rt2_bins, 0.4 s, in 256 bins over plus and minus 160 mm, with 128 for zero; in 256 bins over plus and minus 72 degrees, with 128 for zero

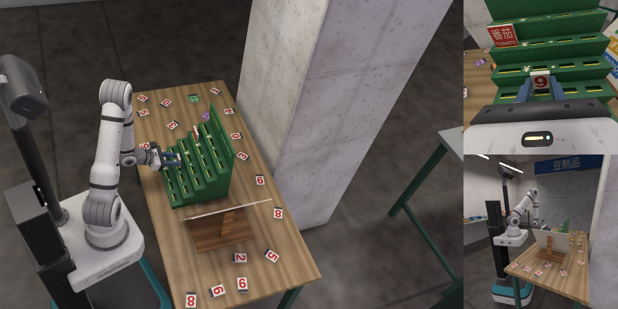R 460 182 122, 89 -24 -40, -26 -97 -1, 37. Base. Camera -120 -819 1572, 43 48 -77, 82 -56 11

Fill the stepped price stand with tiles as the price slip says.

0 129 128 119 126 128 129 255 128 128 128
